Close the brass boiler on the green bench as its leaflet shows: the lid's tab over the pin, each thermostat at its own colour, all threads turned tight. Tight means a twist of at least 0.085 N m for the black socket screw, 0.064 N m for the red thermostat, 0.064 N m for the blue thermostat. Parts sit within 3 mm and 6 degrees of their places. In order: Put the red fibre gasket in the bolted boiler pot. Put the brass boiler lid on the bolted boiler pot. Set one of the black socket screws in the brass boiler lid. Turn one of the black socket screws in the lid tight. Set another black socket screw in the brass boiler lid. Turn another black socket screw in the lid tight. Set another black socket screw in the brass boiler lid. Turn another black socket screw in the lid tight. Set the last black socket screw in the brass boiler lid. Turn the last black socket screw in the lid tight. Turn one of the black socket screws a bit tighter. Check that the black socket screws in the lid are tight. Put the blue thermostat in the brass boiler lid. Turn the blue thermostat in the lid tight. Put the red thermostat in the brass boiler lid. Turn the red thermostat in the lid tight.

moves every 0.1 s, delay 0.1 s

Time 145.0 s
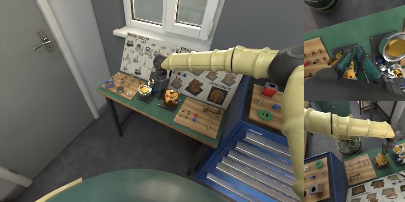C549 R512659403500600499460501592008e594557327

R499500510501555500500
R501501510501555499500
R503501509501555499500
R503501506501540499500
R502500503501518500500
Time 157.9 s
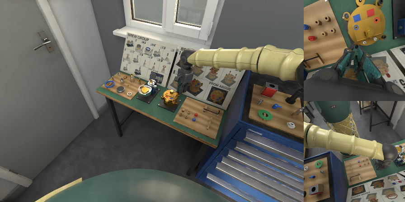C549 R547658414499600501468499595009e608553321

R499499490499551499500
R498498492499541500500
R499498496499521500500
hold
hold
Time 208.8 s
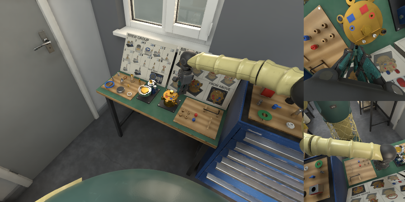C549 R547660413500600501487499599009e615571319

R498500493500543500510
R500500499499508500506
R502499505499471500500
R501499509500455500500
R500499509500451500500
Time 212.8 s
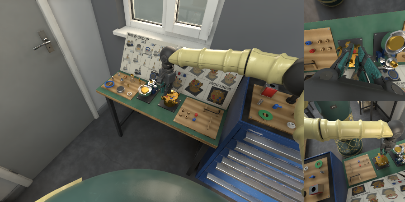C549 R519649403500600500435500576016e604562324

R489521497
R494522499500498500500
R498517500
R500509499
R500503499
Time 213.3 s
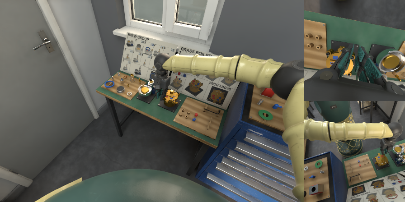C549 R514658401501600500421500561016e601567326

hold
hold
R497500503500521500485
R495500506500543501500
R495501508500552500500
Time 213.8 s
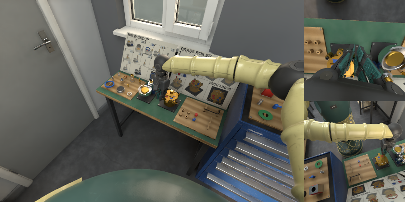C549 R513659402500600500435500576009e600567326

R496501509500553500500
R498501509500553500500
R500501510501554500500
R501501507501537500510
R500500499501495501506
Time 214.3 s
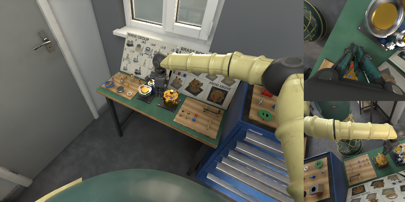C549 R512659407500600499527501596009e594565328

R499499493501461501500
R500499490500448500500
R502499490500446500500
R503500491500447501500
R506501493500448500485
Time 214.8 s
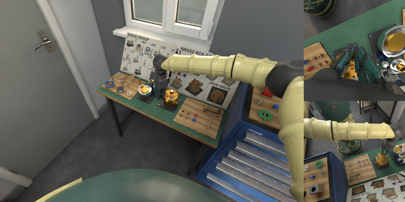C549 R512659403500600500454500589015e598566327

R503501497500475500500
R498500503500518500500
R495500506500544500500
R495501509500553500500
R497501509500554500500
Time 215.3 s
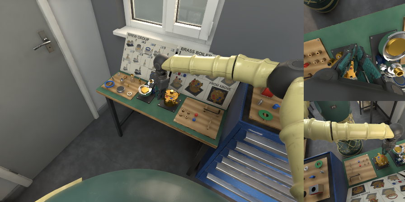C549 R512659403500600500462500593008e598567327

R499501510500554500500
R501501509501552500500
R501501506501534500500
R501501502501513500500
hold
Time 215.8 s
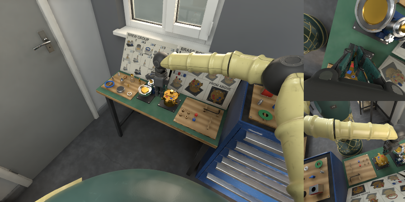C549 R512659408500600499541500591009e594565328

hold
R500501500500499500510
R500501500500499500506
hold
hold
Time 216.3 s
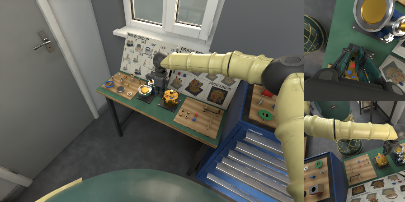C549 R512659408500600500542500591015e594565328

R500499500
R500493500
R501486499
R510482493500505500500
R522483486500511500500
R532490480500516500500
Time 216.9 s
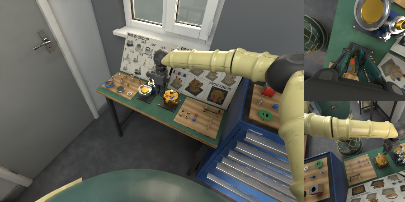C549 R514655406500600500544500590015e597561327

R537498476500518500500
R538503475499519500500
R536504478499518500500e533495481
R526509484500513500500e525503486
R513514491500507500500e512507494
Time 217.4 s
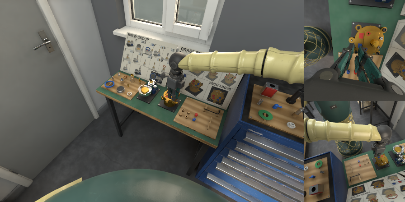C549 R532653394500600500570500571015e615555317

R504514497
R501511500
R500506500
hold
hold
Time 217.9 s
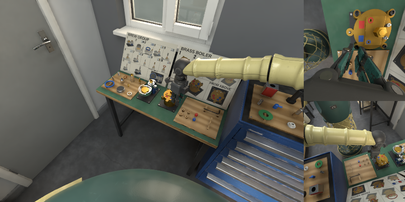C549 R536659392500600500575500567015e618558316

hold
hold
R497500498500521500485
R493501496500542500500
R491501496500549500500
R491500498500549500500
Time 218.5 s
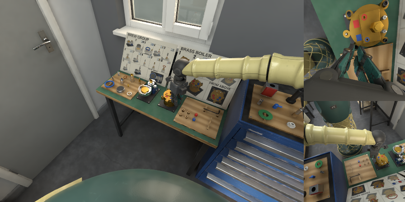C549 R535659391500600500591500541009e617556316

R490501499500549500500
R490501500500550500500
R491501502500547501510
R497500501499513501507
R504500498499472501500
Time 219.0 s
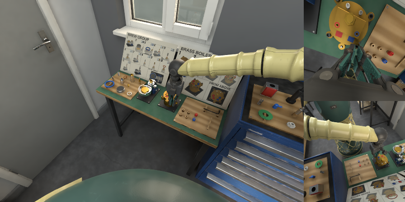C549 R530659392500600500588500452010e611550319

R509499498500453501500
R510499499500450500500
R508499501500450500500
R507500502500451500500
R507501503500454501485
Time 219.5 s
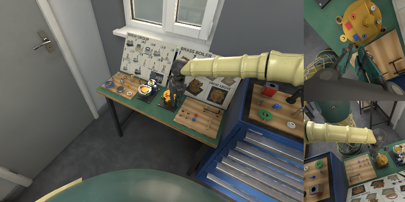C549 R534659391500600500597500525016e616555317

R503501501500484500500
R497501498500523500500
R491501497500544500500
R490501498500550500500
R490501499499551500500e491494504
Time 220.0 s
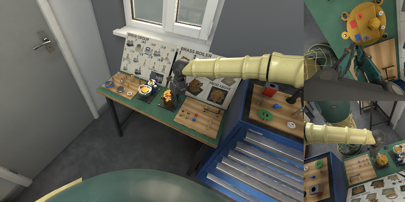C549 R534659391500600500596500528009e616555317

R490501500499551500500
R490501502500551500500
R493501502500537500500
R497501501500516501500
hold
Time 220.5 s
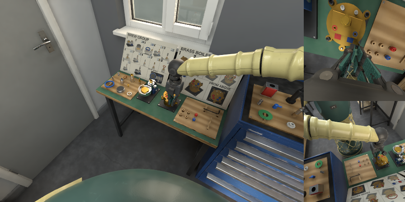C549 R530659392501600500583499445008e610550319

hold
R499501500500501500510
R499501500500501500507
hold
hold
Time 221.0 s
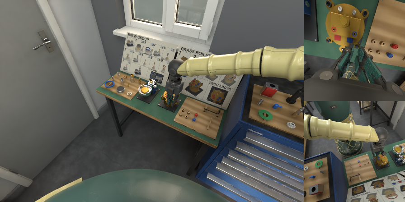C549 R529659392500600500582500442019e610550319

R500497500
R500489501
R500482503500497500500
R498478509500490500500
R496480516500482500500
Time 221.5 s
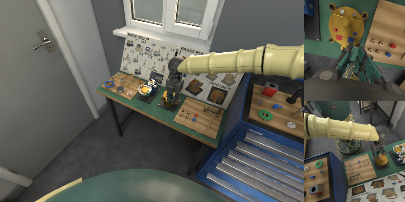C549 R529655392500600500582500443015e610548318

R495488522500474500500
R494496525500469500500
R493499527500468500500
R494500527500467500500
R493500527500467500500
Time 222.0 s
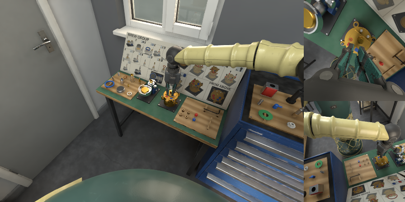C549 R527649404500600500599500488015e605552322

R494500528501467500500
R494500528501467500500
R494501526501467500500
R494504523500468500500
R495507520501473500500
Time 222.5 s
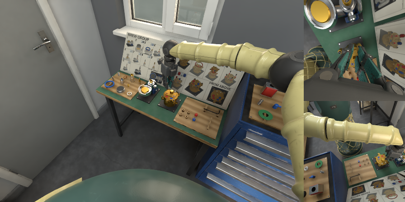C549 R524649419500600499587500549015e595561328

R497516513501485500500
R499522506
R499520502
R500512501
R500505500
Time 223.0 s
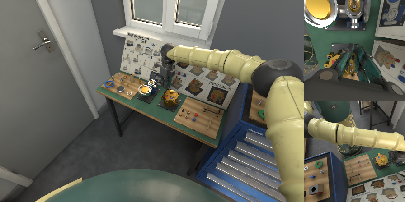C549 R522658425500600499572501569015e589569330

hold
hold
R503500502500520500485
R506501503500541500500
R508500503500549500500
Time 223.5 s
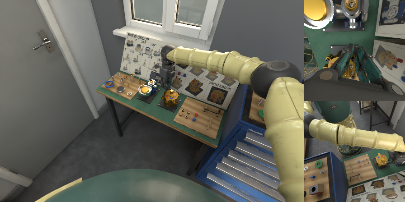C549 R523659426500600500580500560014e589570330

R508500502500549500500
R508500500500549499500
R507501499500542499507
R501500500500507500500e503504499
R494498501501469500500
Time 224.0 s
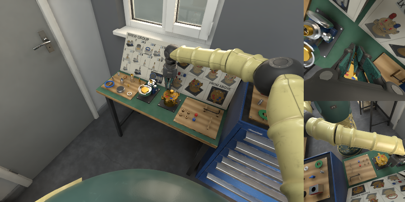C549 R527659426500600499597500476013e590567330

R491499500501452500500
R491499498500449500500
R491500496500448500500
R492501495500447500500
R495501495500460500485
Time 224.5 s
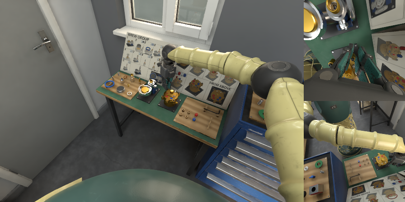C549 R523659426500600500585500552015e590571330

R500501500500500500500e498494500
R505500504500537500500
R508500505500553500500
R509500503500555499500
R509500501500554499500
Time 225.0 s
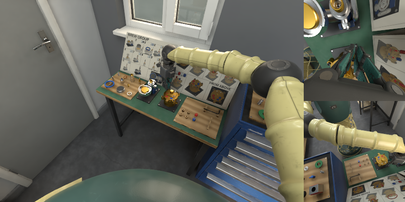C549 R524659426499600500591501541009e589569330

R509500500500552499500
R507500499500540499500
R503501499500520499500
hold
hold
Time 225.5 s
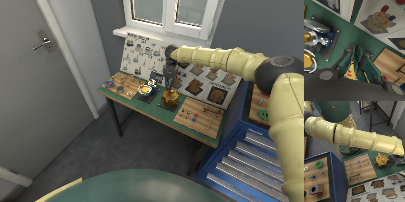C549 R528659426500600500594500466009e590566330

R500500500
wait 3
R500500500500500500510
R500500500500500500506
hold
hold
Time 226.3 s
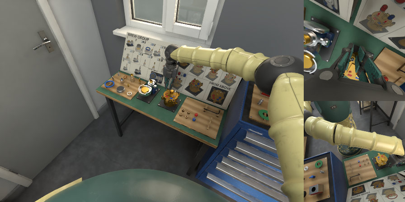C549 R528659426500600500594500465018e590566330

R500499500
R500492500
R500483498500499500521
R506474489500496500500
R513470478500492500500
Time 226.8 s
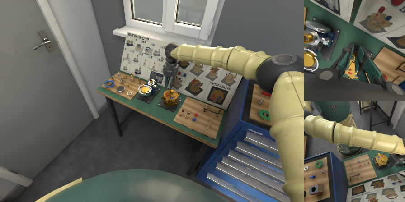C549 R528656426500600500594500466015e590563329

R521477466500487501500
R526490458500483501500
R529498453500481500500
R529501452499480500500
R529500453499481500500
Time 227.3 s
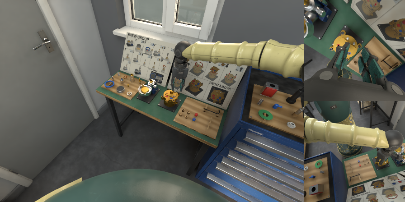C549 R539647407500600501600500490036e611552318

R529500453499481500500
R529500452498481500500
R529500452498481500500
R528507454499480500500
R526516456499479500500
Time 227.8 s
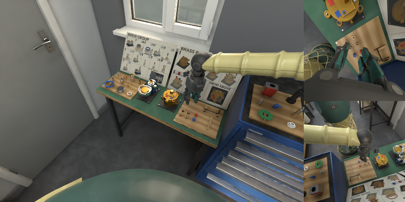C549 R555647382500600501597500526036e634547301

R520528466499485500500
R512539479e514523492
R505538490
R502527497499500500500
R500514500
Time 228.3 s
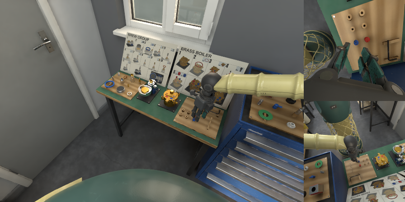C549 R564662366500600500589500545036e645555293

hold
hold
hold
R500508499500500500491
R500515499
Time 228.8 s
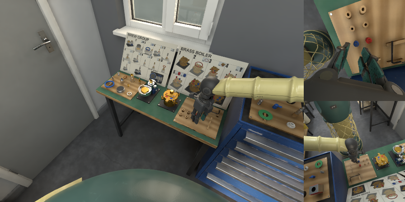C549 R564666366500600500589500545036e644557294

R500517500
R500514501
R499508500
hold
R500500500
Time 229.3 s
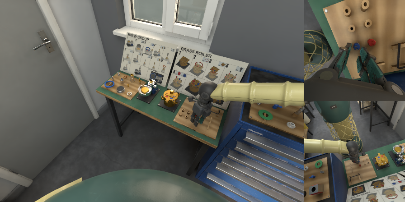C549 R564673366500600500589500546027e644561295

R500500499500500500483
hold
R500500500
hold
hold
R500500500500500500493
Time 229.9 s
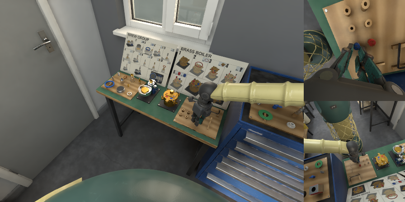C549 R564673366500600500589500546017e644561295

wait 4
R500491500
R500481500
R499468500
R499460501
R496454505500499500500
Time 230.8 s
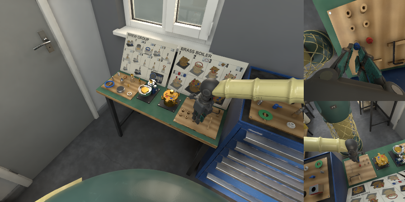C549 R564665366500600500589500545017e644556293

R492457511500496500500e495482500
R484470522500486500500
R476485533499476500500
R472495539499472500500
R470499541500472500500
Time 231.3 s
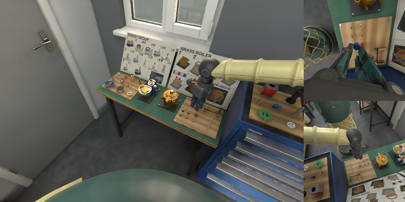C549 R557647376500600500578500562017e639549297

R470499541501472500500
R471501540502473500500
R473505538502475500500
R478510531501478500500
R487514519501487500500
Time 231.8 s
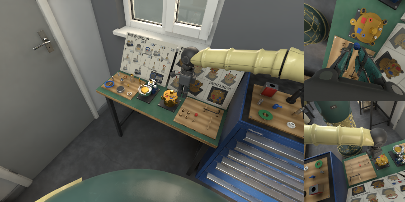C549 R542647397500600499537501593017e621555313

R495514508
R499510502501499500500
hold
hold
hold
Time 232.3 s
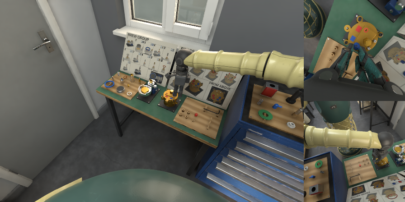C549 R539653403500600500526500597017e616560317

hold
R500501500
R500502500500501500500
R500504500
R500504500
R500504500
